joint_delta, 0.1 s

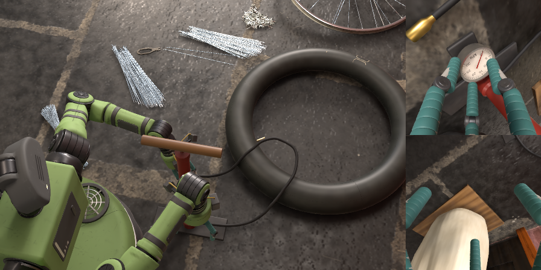R joints 118 -3 -94 63 -63 98 -113, 465 74 441, 0 0 -100, 0 100 0, 102. L joints -35 51 21 120 61 -61 -78, 366 376 94, 44 -21 -87, 90 10 42, 38. Torso joints 22. Camera 653 -548 2007, -13 50 -86, 98 21 -2

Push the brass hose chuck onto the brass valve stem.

R499500499502499499501500 L406395547520418615399500 T501
